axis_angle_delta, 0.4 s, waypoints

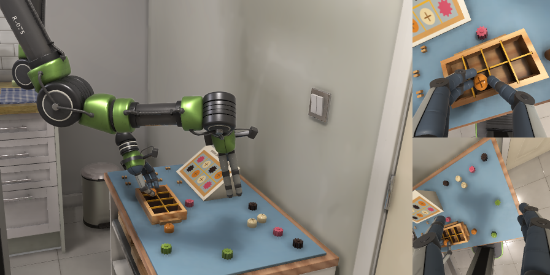R 628 -205 249, 25 23 -94, 0 -97 -24, 126, tips 0 -75 146, 12 74 147, -12 74 147. L 425 75 72, 49 10 -87, -12 -98 -18, 20, tips 0 19 146, 12 -17 147, -12 -20 147. Base. Camera 441 -1228 683, 11 94 -31, 99 -10 5

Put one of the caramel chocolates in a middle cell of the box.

right position: 0.0 0.0 0.0
left position: -0.1 0.1 -1.0; gripper: 1.9; thumb: 0.0 -0.1 0.0; index: 0.0 0.0 0.0; middle: 0.0 0.3 -0.1
base: 0.0 0.0 0.0
